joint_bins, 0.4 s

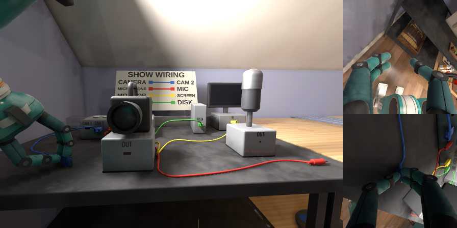R joints 146 1 -125 63 108 -74 129, 560 84 808, 41 -41 -81, 56 -59 58, 2, tips 0 -8 143, 12 10 146, -12 11 146. L joints -24 27 -16 127 -6 -25 147, 237 236 547, 68 -18 -71, 23 -87 44, 40, tips 0 29 145, 12 -28 146, -12 -28 146. Torso joints 352. Base. Camera 177 -33 935, 93 -35 -12, -35 -94 0

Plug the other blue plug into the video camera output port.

124 141 133 132 131 135 120 29 128 125 129 128 134 129 128 132 129 128 128 128 128 128 128 128 80 128 128 128 128 128 128 128 128 128 128 128 128 128
